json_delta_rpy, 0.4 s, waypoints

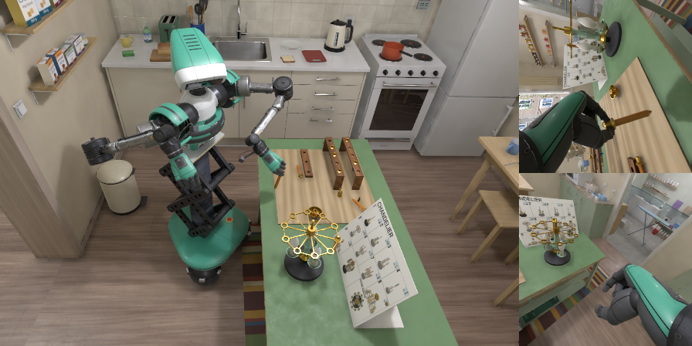R 330 -398 380, 12 22 -97, 86 -50 -1, 16, tips 15 25 125, 15 68 125, 6 44 74, -10 40 66, -21 38 59. L 464 54 156, 35 53 -77, -83 56 1, 2, tips 16 -33 124, 16 -57 126, 7 -45 64, -10 -43 56, -22 -42 51. Base. Camera 966 -1069 1278, -36 64 -68, 86 51 4

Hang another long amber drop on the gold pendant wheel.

{"right": {"position": {"x": -0.2, "y": 0.1, "z": 0.2}, "rotation": {"roll": 0.1, "pitch": 0.0, "yaw": 0.0}, "thumb": {"thumb_x": 0.1, "thumb_y": 0.1, "thumb_z": 0.0}, "index": {"index_x": -0.4, "index_y": -0.7, "index_z": -0.1}, "middle": {"middle_x": -0.1, "middle_y": -0.4, "middle_z": -0.3}, "little": {"little_x": 0.2, "little_y": 0.0, "little_z": 0.1}}, "left": {"position": {"x": -0.1, "y": 0.1, "z": 0.2}, "rotation": {"roll": 0.1, "pitch": 0.0, "yaw": 0.1}, "grip": 0.00, "thumb": {"thumb_x": 0.9, "thumb_y": -8.6, "thumb_z": -2.6}, "index": {"index_x": 1.1, "index_y": 8.3, "index_z": -2.8}, "middle": {"middle_x": -0.1, "middle_y": 0.0, "middle_z": -0.4}, "ring": {"ring_x": -0.2, "ring_y": 0.0, "ring_z": -0.1}, "little": {"little_x": 0.4, "little_y": 0.3, "little_z": 0.3}}, "base": {"forward": 6.1, "left": -47.3, "turn_left": -10.3}}
